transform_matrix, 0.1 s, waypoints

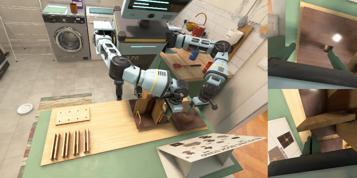R 534 69 146, 1 0 -100, -100 1 -1, 5. L 497 329 72, 0 0 -100, -1 -100 0, 104. Base. Camera 880 -309 749, -66 27 -70, 25 96 13
right matrix: -0.006 -1.000 0.007 0.534 -1.000 0.006 -0.001 0.069 0.001 -0.007 -1.000 0.146; gripper: 0.005
left matrix: 1.000 -0.006 0.001 0.497 -0.006 -1.000 -0.001 0.329 0.001 0.001 -1.000 0.072; gripper: 0.104
base: 0.000 0.000 0.000

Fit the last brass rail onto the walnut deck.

right matrix: -0.005 -1.000 0.007 0.534 -1.000 0.005 -0.002 0.069 0.002 -0.007 -1.000 0.139; gripper: 0.000
base: 0.000 0.001 0.000
